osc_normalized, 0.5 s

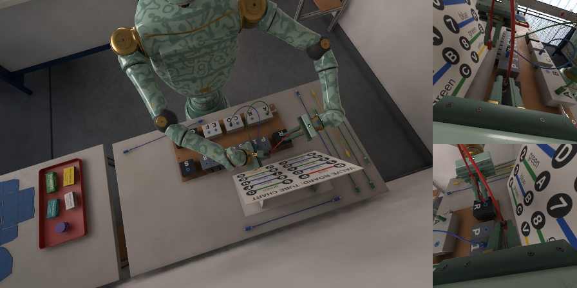R 552 168 918, 0 79 -61, 100 -1 -1, 12. L 494 290 902, 0 -91 -41, -100 0 1, 12. Base. Camera 745 -56 1801, -33 3 -94, 29 96 -7

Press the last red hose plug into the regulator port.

[0.000, 0.000, 0.000, 0.000, 0.000, 0.000, 1.00, 0.001, -0.039, 0.009, 0.276, -0.001, 0.000, 1.00, 0.000, 0.000, 0.000]
